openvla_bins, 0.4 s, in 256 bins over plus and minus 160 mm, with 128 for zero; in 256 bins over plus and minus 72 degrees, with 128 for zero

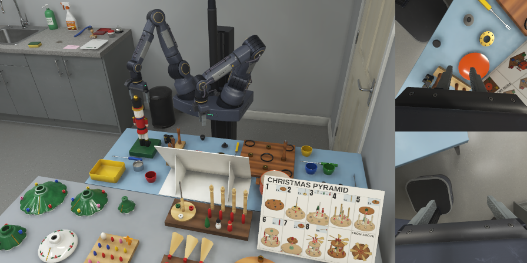R -362 -204 2085, 6 81 58, -89 -22 40, 110. L 26 -53 1738, 6 82 57, 31 53 -79, 36. Base. Camera 1902, -6 -82 -58

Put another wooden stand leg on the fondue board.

128 128 128 128 128 128 255 46 119 156 126 100 108 83 128 128 128
